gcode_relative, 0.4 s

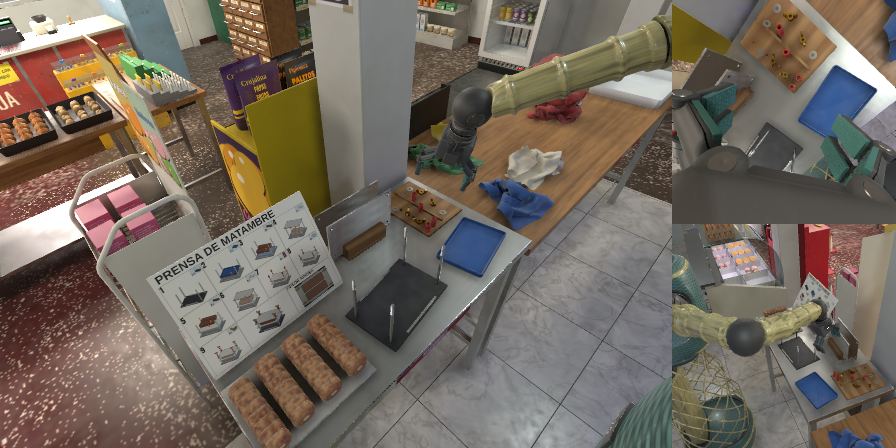R 732 -404 1114, 26 -5 -96, -87 -44 -22, 112. Base. Camera 275 301 1722, 59 -43 -69, -65 -76 -8

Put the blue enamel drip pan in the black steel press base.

G91 G1 X-30.3 Y-32.1 Z9.8 A1.3 B5.5 C-5.0 S111.9
